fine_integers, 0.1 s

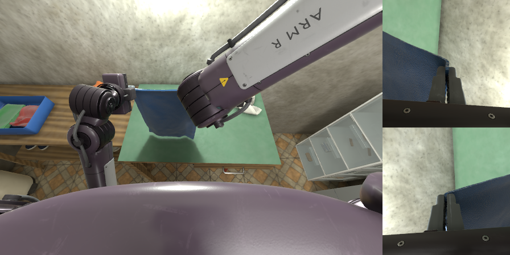R 484 -39 407, 79 -1 -61, -61 1 -79, 2. L 487 212 408, 79 0 -61, 61 0 79, 3. Base. Head 0 60. Camera 121 1 779, 50 0 -87, 0 -100 0
48358,-3890,40681,-16660,16803,-8280,240,48704,21200,40794,16803,16718,8179,262,0,0,0,-12,10481

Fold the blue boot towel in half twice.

48409,-3895,40723,-16675,16806,-8284,0,48726,21196,40774,16828,16732,8161,0,-1,5,-1,5,10474
